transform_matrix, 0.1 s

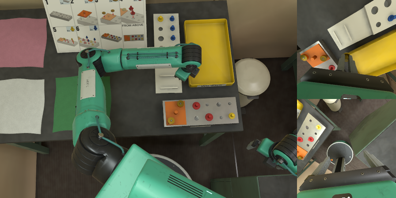R 398 -215 1094, 0 0 -100, 0 -100 0, 110. L 534 193 974, 0 0 -100, 100 -3 0, 12. Base. Camera 88 72 2221, 21 15 -97, 57 -82 0
right matrix: 1.000 0.000 -0.002 0.398 0.000 -1.000 0.000 -0.215 -0.002 0.000 -1.000 1.094; gripper: 0.110
left matrix: 0.029 1.000 0.001 0.534 1.000 -0.029 0.002 0.193 0.002 0.001 -1.000 0.974; gripper: 0.012
base: 0.000 0.000 0.000

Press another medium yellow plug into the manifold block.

right matrix: 1.000 0.000 -0.001 0.398 0.000 -1.000 0.000 -0.215 -0.001 0.000 -1.000 1.094
left matrix: 0.177 0.984 -0.003 0.507 0.984 -0.177 0.000 0.153 -0.001 -0.003 -1.000 0.973; gripper: 0.000
